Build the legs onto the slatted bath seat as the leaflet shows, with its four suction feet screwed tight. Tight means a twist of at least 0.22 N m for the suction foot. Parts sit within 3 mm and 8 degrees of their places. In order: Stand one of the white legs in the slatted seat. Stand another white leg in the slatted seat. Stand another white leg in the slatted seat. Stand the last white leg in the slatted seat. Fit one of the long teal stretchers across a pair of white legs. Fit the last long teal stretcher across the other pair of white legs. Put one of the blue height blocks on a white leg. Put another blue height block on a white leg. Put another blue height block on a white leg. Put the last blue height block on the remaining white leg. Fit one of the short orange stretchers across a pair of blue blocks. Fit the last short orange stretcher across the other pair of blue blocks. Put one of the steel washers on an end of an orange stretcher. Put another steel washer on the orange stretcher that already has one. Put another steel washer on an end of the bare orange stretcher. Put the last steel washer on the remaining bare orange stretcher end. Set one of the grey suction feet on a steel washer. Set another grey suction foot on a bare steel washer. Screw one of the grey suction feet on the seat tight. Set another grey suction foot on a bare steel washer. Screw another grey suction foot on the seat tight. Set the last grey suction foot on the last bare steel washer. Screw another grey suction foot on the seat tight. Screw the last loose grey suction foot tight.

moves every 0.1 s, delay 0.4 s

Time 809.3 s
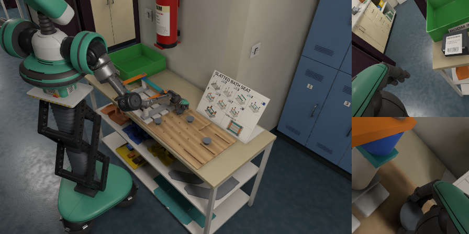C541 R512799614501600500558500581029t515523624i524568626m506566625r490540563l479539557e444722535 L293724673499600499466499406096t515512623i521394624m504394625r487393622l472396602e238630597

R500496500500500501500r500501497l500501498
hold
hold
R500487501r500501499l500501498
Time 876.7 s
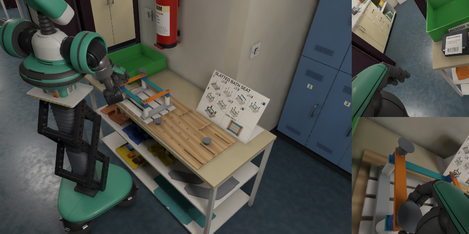C541 R413763647500600500597500526050t515513624i524580625m506577624r490542557l478541553e418731562 L293724673499600499466499406096t515512623i521394624m504394625r487393622l472396602e238630597

R501489499
R505477497500501500500r500500501
R517471489500503500500r500500501l501500501
R529472480500505500500
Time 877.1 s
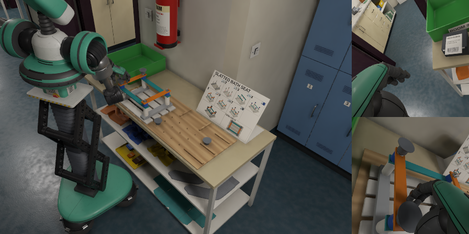C541 R413763647500600500597500526062t515508624i524585626m506585625r490540564l478540557e418731562 L293724673499600499466499406096t515512623i521394624m504394625r487393622l472396602e238630597

R540485472500506500500e514501475
R545499467500507500500l500499501e507503465
R547507465499508500500e498504460
R547508465499508499500e500502461
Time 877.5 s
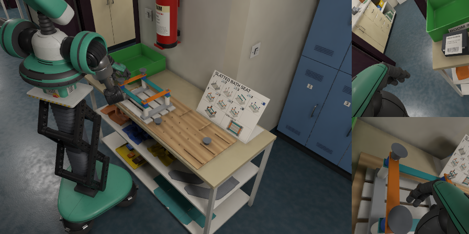C541 R416756645500600500597500524062t515508624i524585626m506585625r490540566l478540558e420731562 L293724673499600499466499406096t515512623i521394624m504394625r487393622l472396602e238630597

R547508465500507499500
R548508465500507499500
R548508465500508499500
R547508466500508499500
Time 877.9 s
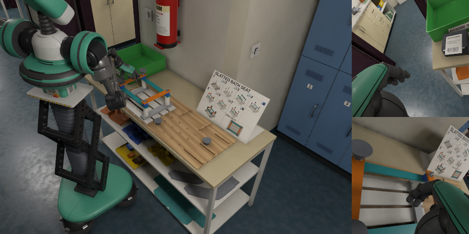C541 R433753633499600501599501515062t515508624i524585626m506585625r490540566l478539560e423732549 L293724673499600499466499406096t515512623i521394624m504394625r487393622l472396602e238630597

R547509465500508500500e510490470
R547508465499507500500
R547508465499507500500
R547508465500508499500
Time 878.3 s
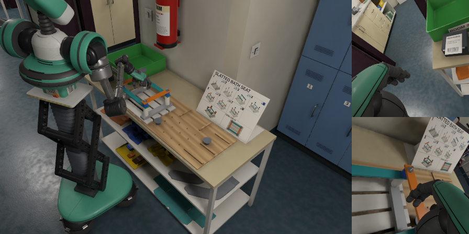C541 R452756618500600501600500505062t515508624i524585626m506585625r490540566l478539560e426730534 L293724673499600499466499406096t515512623i521394624m504394625r487393622l472396602e238630597

R547508465500508499500
R547508465500508499500e505491483
R547508465500507500500e507491486
R547507466500507499500e507492489
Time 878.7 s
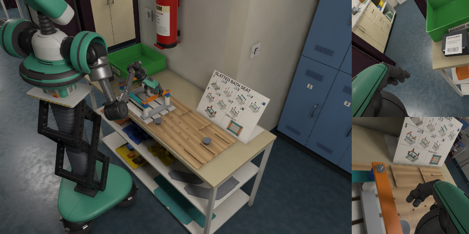C541 R471760604499600500600501495062t515508624i524585626m506585625r490540566l478539560e429726522 L293724673499600499466499406096t515512623i521394624m504394625r487393622l472396602e238630597

R547507466500507499500e506493492
R546508465500508499500e508494495
R547508465499508499500e509494497
R547508465499508499500e511495500
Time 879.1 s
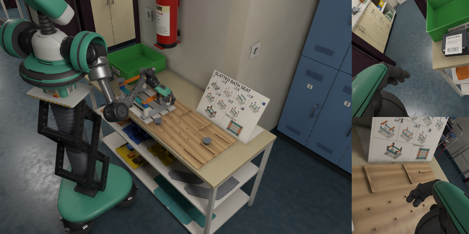C541 R490763589500600501599501484062t515508624i524585626m506585625r490540566l478539560e430723515 L293724673499600499466499406096t515512623i521394624m504394625r487393622l472396602e238630597

R547507466500507500500e513494501
R546508465500507500500e515494503
R546508465500508499500e517493505
R546508466500508499500
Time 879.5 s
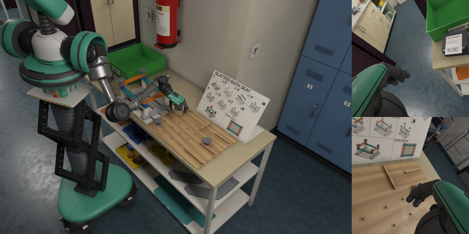C541 R512767573500600500596500472062t515508624i524585626m506585625r490540566l478539560e435719513 L293724673499600499466499406096t515512623i521394624m504394625r487393622l472396602e238630597

R547509466500507499500
R545513467499507499500
R538524472499506499500
R530535479500505499500
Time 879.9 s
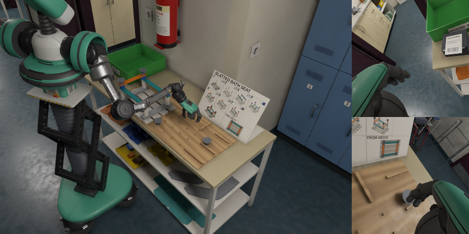C541 R528770560500600500593501464062t515508624i524585626m506585625r490540566l478539560e439717514 L293724673499600499466499406096t515512623i521394624m504394625r487393622l472396602e238630597

R517538488
R507531495499501499500
R501518500
hold
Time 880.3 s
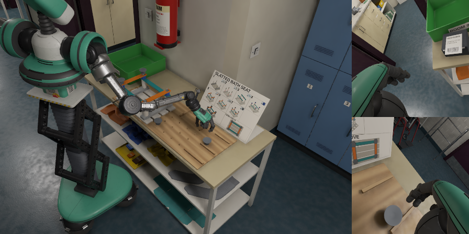C541 R546776547500600500589500455062t515508624i524585626m506585625r490540566l478539560e448714519 L293724673499600499466499406096t515512623i521394624m504394625r487393622l472396602e238630597

R499501501
hold
R500500500
hold
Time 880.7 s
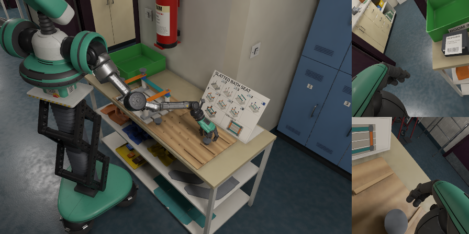C541 R551788543500600500588500452062t515508624i524585626m506585625r490540566l478539560e452714526 L293724673499600499466499406096t515512623i521394624m504394625r487393622l472396602e238630597

R500503501
R500510502501500500500
R500517503
R500521502
R500520501
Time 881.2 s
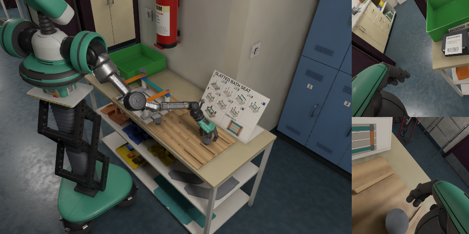C541 R551789544500600500588500453062t515508624i524585626m506585625r490540566l478539560e452714527 L293724673499600499466499406096t515512623i521394624m504394625r487393622l472396602e238630597

R500515500
R499509500
hold
hold
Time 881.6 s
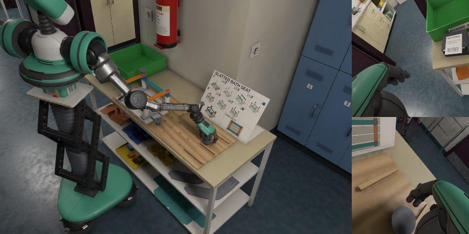C541 R551796544500600501588500452062t515508624i524585626m506585625r490540566l478539560e454715532 L293724673499600499466499406096t515512623i521394624m504394625r487393622l472396602e238630597

hold
Rt500507500i500495500m500494500
Rt500512500i500490500m500489500
Rt500512500i500489500m500488500
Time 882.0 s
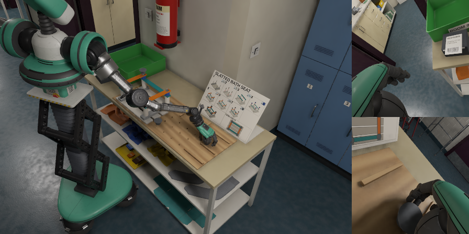C541 R551799544500600501588500453062t515508624i524585626m506585625r490540566l478539560e454715534 L293724673499600499466499406096t515512623i521394624m504394625r487393622l472396602e238630597

Rt500511500i500488500m500488500
Rt500509500i500487500m500488500
Rt500509500i500494500m500494500
Rt500499500
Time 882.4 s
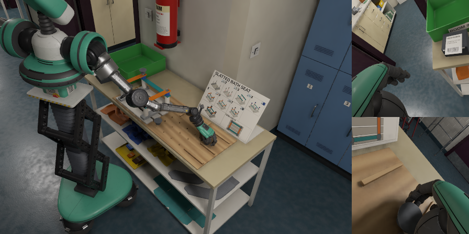C541 R551799544500600501588500453046t515516624i524578626m506577626r490540566l478539560e454715534 L293724673499600499466499406096t515512623i521394624m504394625r487393622l472396602e238630597

Rt501503499i499495498m500500499r500500499l501500499
Rt502508498i499493498m500497498r500500497l501500497
Rt502510498
R500495500m500497499r500500497l501500497
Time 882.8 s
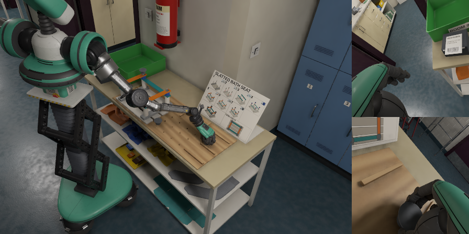C541 R551799544500600501588500453031t514522625i525571626m506566626r490540566l478539560e454715534 L293724673499600499466499406096t515512623i521394624m504394625r487393622l472396602e238630597

R501486500i499494499r500500497l501501497
R501478500
R500473500r500500497l500500498
R499478500r500501497l500500498
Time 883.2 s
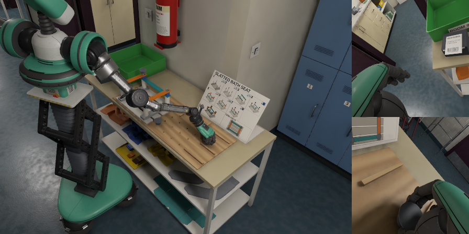C541 R551799544500600501588500453029t515523624i524569625m506565624r490540563l479539557e454715534 L293724673499600499466499406096t515512623i521394624m504394625r487393622l472396602e238630597

R500488500
R501497500500500500500
R501500500r500501498l500501498e502498497
hold
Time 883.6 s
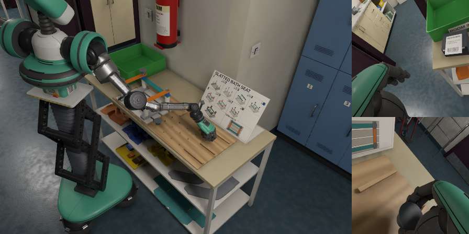C541 R551789544501600501588500453028t515523624i524569625m506565624r490540560l479540554e452715527 L293724673499600499466499406096t515512623i521394624m504394625r487393622l472396602e238630597

hold
Rt500507499r500501499l500501499
R496498504500498500500
R490494513500495500500
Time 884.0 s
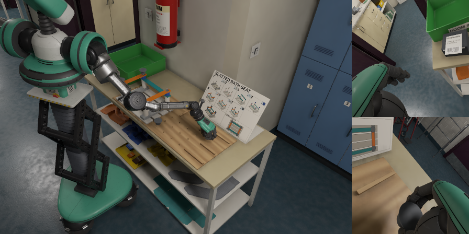C541 R551789544501600501588500453028t515523624i524569625m506565624r490541557l478541552e452714526 L293724673499600499466499406096t515512623i521394624m504394625r487393622l472396602e238630597

R483490523500490499500r499501499
R476485533500486499500
R470482540500483499500
R468481543500482499500
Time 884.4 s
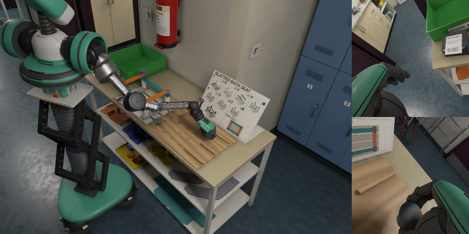C541 R549788547501600501589500455029t514523624i524569625m506565624r490542556l478542551e451715525 L293724673499600499466499406096t515512623i521394624m504394625r487393622l472396602e238630597

R468482543500482500500
R468482542501482500500e493498488
R468481543501482500500
R468481543500482499500
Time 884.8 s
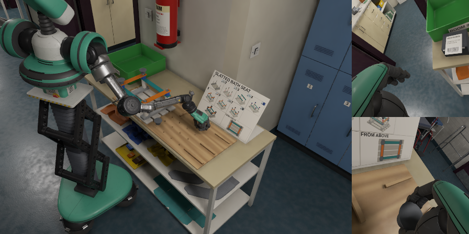C541 R538781562503600500597497476029t514523624i524569625m506565624r490543556l478542551e444717518 L293724673499600499466499406096t515512623i521394624m504394625r487393622l472396602e238630597

R468481543500482499500
R469481543501482500500
R469481543501482500500e507496500
R469481543500481499500
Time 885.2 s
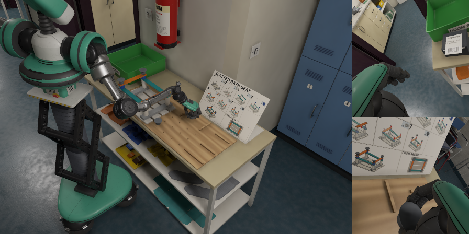C541 R527774577504600501600496498029t514523624i524569625m506565624r490543556l478542551e442717515 L293724673499600499466499406096t515512623i521394624m504394625r487393622l472396602e238630597

R468481542500481499500
R468481543500482500500t502508499r500501500
R469481543501482500500
R469481543501482499500
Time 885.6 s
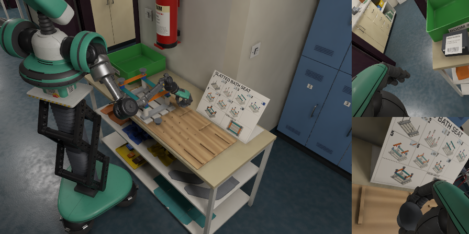C541 R514767595505600502597495523029t514523624i524569625m506565624r490543556l478542551e442716515 L293724673499600499466499406096t515512623i521394624m504394625r487393622l472396602e238630597

R469482542500482499500
R469483541500482499500e514496518
R475493533501485500500e510498515
R485507520501491500500e503501510
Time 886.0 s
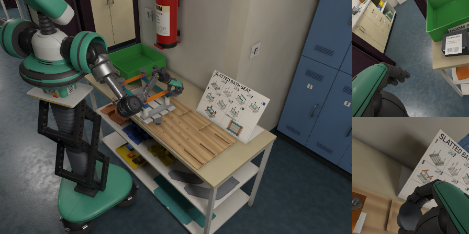C541 R500758614506600504586493550029t515523624i524569625m506565624r490543556l478542551e447715519 L293724673499600499466499406096t515512623i521394624m504394625r487393622l472396602e238630597

R493514509
R498509502
hold
R500500499
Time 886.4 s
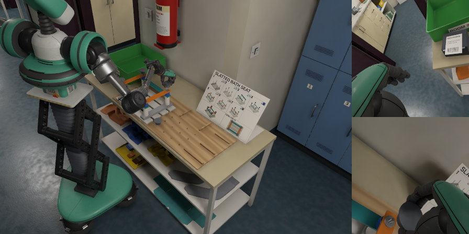C541 R490756628506600505574492566029t515523624i524569625m506565624r490543556l478542551e451715526 L293724673499600499466499406096t515512623i521394624m504394625r487393622l472396602e238630597

hold
R500501501
R501504501
R501506501499500500500
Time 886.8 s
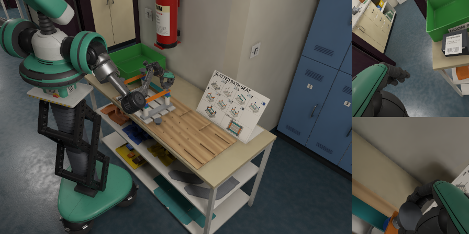C541 R489758629506600505574492567029t515523624i524569625m506565624r490543556l478542551e450716526 L293724673499600499466499406096t515512623i521394624m504394625r487393622l472396602e238630597

R501507500
R500507500
R500506500
R500505500
hold
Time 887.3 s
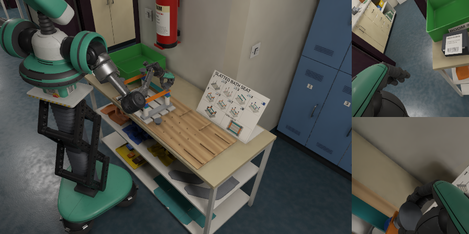C541 R489759629506600505574492567029t515523624i524569625m506565624r490543556l478542551e450716527 L293724673499600499466499406096t515512623i521394624m504394625r487393622l472396602e238630597

hold
Rt500506499i499496499
Rt500502500i500498500m500499500
Rt500499500i500501500m500501500
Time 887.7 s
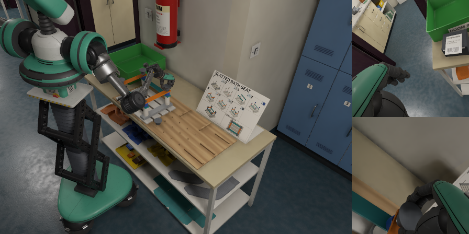C541 R490762629506600504574493567029t515523624i524569625m506565624r490543556l478542551e450717527 L293724673499600499466499406096t515512623i521394624m504394625r487393622l472396602e238630597

Rt500499500i500501500m500502500
Rt500498500i500502500m500502500
Rt500498500i500502500m500503500
Rt500494500i500507500m500507500r500499501l500499501
Rm500510500r500500503
Rt500497500m500508501r500499505l500499504
Rr500497505
Rr500498506l501499506
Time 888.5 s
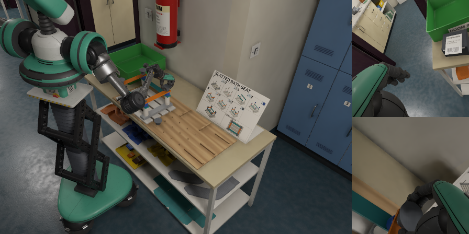C541 R490762629506600504574493567035t515520624i524572626m506568625r490543556l478542551e450717527 L293724673499600499466499406096t515512623i521394624m504394625r487393622l472396602e238630597

R500499500499500501500m500501500
R500498500498500503500r500501503l501499504
R501498500497500504500r500500502
R501498501497496504500
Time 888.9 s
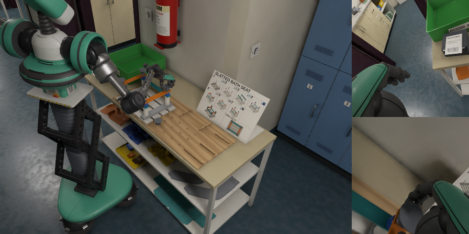C541 R490762629506600504574493567046t515516624i524578626m506577625r490541561l478540554e450717527 L293724673499600499466499406096t515512623i521394624m504394625r487393622l472396602e238630597

R501499501498478502500
R500500500499458501500
R500500499500449501500
R500499499500450501500
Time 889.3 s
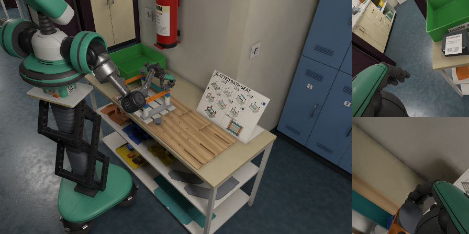C541 R489762629503600502574497567046t515516624i524578626m506578625r490541565l479539559e451716528 L293724673499600499466499406096t515512623i521394624m504394625r487393622l472396602e238630597

R501499500501452501500
R502499500501452500500
R501499500501450501500
R500499501501447501500
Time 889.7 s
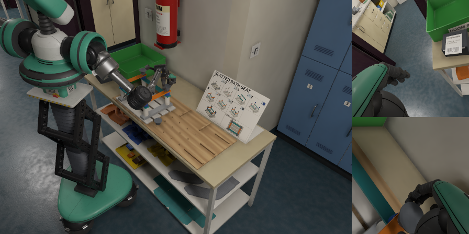C541 R489762629500600499527501596046t515516624i524578626m506578625r490540566l479539559e463702525 L293724673499600499466499406096t515512623i521394624m504394625r487393622l472396602e238630597

R499499501501445501500
R499499501500444501500
R498499500500444501500
R499499500500444500500
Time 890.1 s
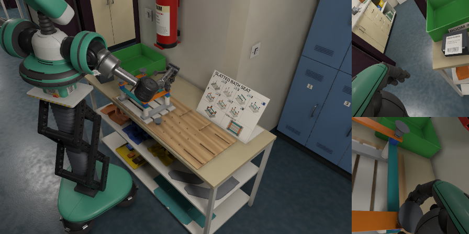C541 R489762629501600500460501592046t515516624i524578626m506578625r490540566l479539559e467700536 L293724673499600499466499406096t515512623i521394624m504394625r487393622l472396602e238630597

R499499500499453500500
R500498500498474500500
hold
R500500498499499500500
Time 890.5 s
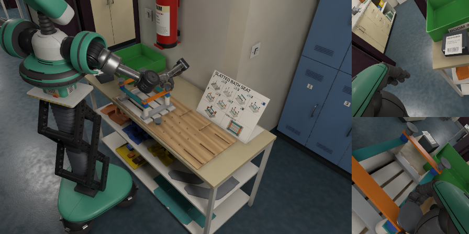C541 R490762629500600501411500546046t515516624i524578626m506578625r490540566l479539559e468700553 L293724673499600500466499406096t515512623i521394624m504394625r487393622l472396602e238630597

hold
hold
Rt500505500i499494500m500495500
Rt500510500i499489500m500489500
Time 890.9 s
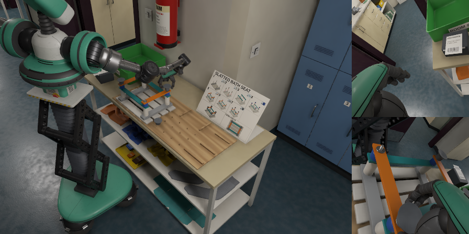C541 R490762629500600501400500505046t515516624i524578626m506578625r490540566l479539559e466697567 L293724673499600499466499406096t515512623i521394624m504394625r487393622l472396602e238630597

Rt500511500i500488500m500488500
Rt500503499i500500499m500501499
Rt501509498i499500499m500502499r500500498l500500498
Rt502516496i499496498m500499498r500500497l501500497
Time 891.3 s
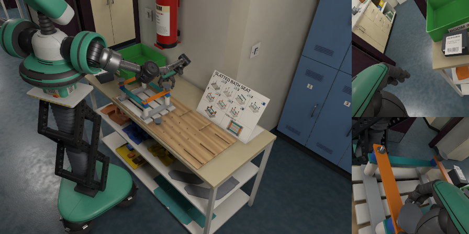C541 R490762629500600501400500505041t515518624i524575626m506575625r490540566l479539559e466697567 L293724673499600499466499406096t515512623i521394624m504394625r487393622l472396602e238630597

R499500501500510499500t502518496i499494499m500495498e504501487
R498500501500531499500t502519496i499491498m500493498r500500497l501501497
R498499500500548500500m500494499r500500497
R498499500501555500500t501517496i499491498l500500498
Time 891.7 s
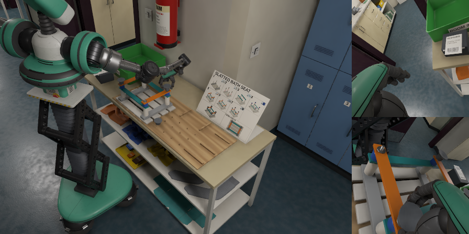C541 R490762629500600501400500505034t515521624i524570625m506571625r490540566l479539559e466697567 L294724673499600499466499406096t515512623i521394624m504394625r487393622l472396602e238630597

R499499500501557500500r500500497l500500498
R499499501500558499500l500500498
R500499501500556500500r500501497l500501498
R499499502501552500500
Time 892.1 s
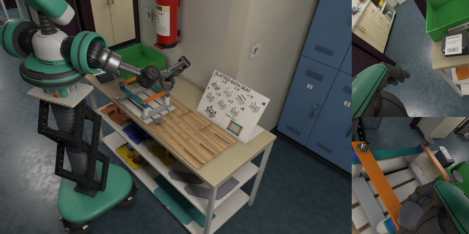C541 R490762629500600500413500549028t515525623i523569624m506567624r490540561l479540555e468700549 L294724673499600499466499406096t515512623i521394624m504394625r487393622l472396602e238630597

R498499502501548500500e493500473
R499499502500546500500r500501498l500501499e482520482
R500499502500547500500
R500499502500550499500e472537501
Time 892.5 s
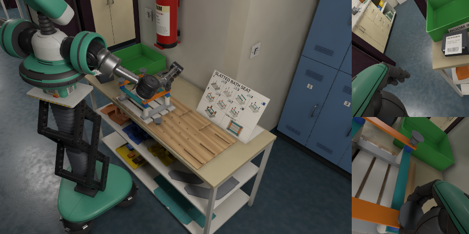C541 R489762628500600499465501594028t515525623i524569624m506567624r490540559l479540553e469697532 L293724673499600499466499406096t515512623i521394624m504394625r487393622l472396602e238630597

R501499501500554499500r500502499
R501499501499556499500
R502499501499557500500
R502499501499558500500
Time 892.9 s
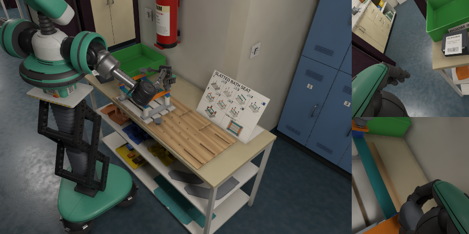C541 R489762629499600500530500596028t514525623i524568624m506567624r490542556l478541551e463702524 L293724673499600500466499406096t515512623i521394624m504394625r487393622l472396602e238630597

R502499500499558500500
R502499500498557500500e478514558
R502499499498557500500i499493499
R501498499498543500500t501508498i499497499m500498499
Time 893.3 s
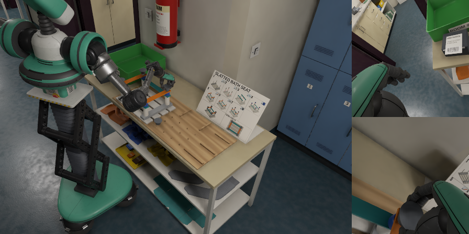C541 R489762629500600502592500539028t515525623i524568624m506567624r490543556l478541551e447721537 L293724673499600499466499406096t515512623i521394624m504394625r487393622l472396602e238630597

R501498499498522500500t500501500i500501500m500501500
R501499498499507501500t500499500i500501500m500501500
Rt500499500i500502500m500502500
Rt501500500i500502500m500503500
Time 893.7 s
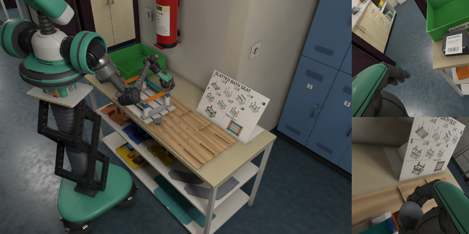C541 R490762629501600502596500471028t515524624i524568624m506566624r490543556l478541551e440725554 L293724673499600499466499406096t515512623i521394624m504394625r487393622l472396602e238630597

Rt500499500i500504500m500504500
Rt499497500i500506501m500508501r500499502l500499503
Rt499496500m500507501r500498506
Rt499496500i500504500m500505501r500498504l501497504
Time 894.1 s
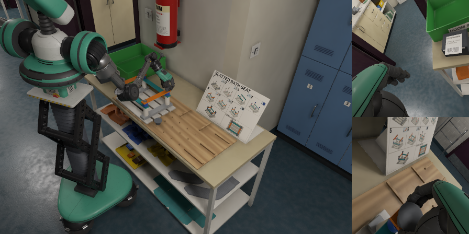C541 R490762629501600501588500452034t515520624i524570624m506568624r490543556l478541551e439725560 L293724673499600499466499406096t515512623i521394624m504394625r487393622l472396602e238630597

R499499500500499500500t500498500i500502500r500498506l501499504
R500499500500486500500t500500501m500501500r500499505l501499504
R500500500500465500500t500501500m500501500r500499505
R500501499500449500500t500501500r500500502l500500502e520494447
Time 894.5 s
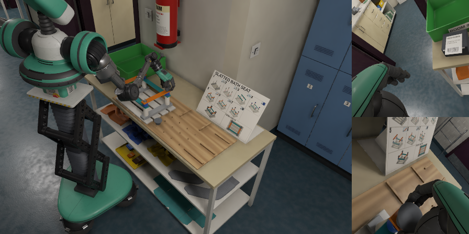C541 R490762629500600501588500452043t515517624i524575625m506575625r490542558l478541553e439725560 L293724673499600499466499406096t515512623i521394624m504394625r487393622l472396602e238630597

R500500499500444500500r500500501
R500499500500443501500l500500501
R499500500500443501500
R499500501501443501500e532466459
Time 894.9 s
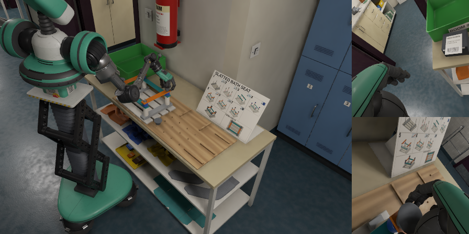C541 R490762629500600500596500473047t515515625i524577625m506577625r490540565l479539558e440725554 L293724673499600499466499406096t515512623i521394624m504394625r487393622l472396602e238630597

R499500501501443501500
R500499500501446501500
R500499499501449501500
R501499499501452501500
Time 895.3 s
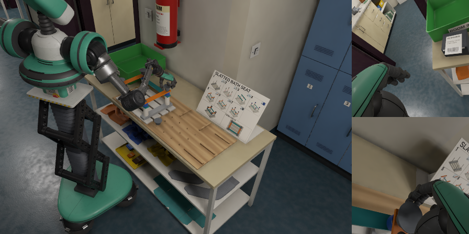C541 R490762629500600499587500549047t515516624i524578625m506578625r490540566l479539559e450718533 L293724673499600499466499406096t515512623i521394624m504394625r487393622l472396602e238630597

R502498500501454501500
R502498501501455501500
R501499501501452501500
R500499501501447502500
